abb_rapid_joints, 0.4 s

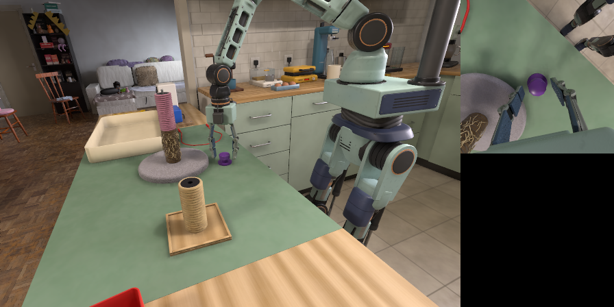R joints 26 52 20 105 -34 29 -46, 499 -81 42, 0 0 -100, -90 44 0, 68. Torso joints 444. Base. Camera 627 731 409, -17 -90 -41, -98 21 -5
MoveAbsJ [25.9,52.0,20.2,105.2,-34.3,28.8,-46.4], vmax, fine, tool0;
g_MoveTo 68.4;
Set_torso [443.7];
Set_base [0.0,0.0,0.0];

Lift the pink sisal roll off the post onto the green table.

MoveAbsJ [25.7,49.3,19.8,106.9,-32.4,28.3,-43.1], vmax, fine, tool0;
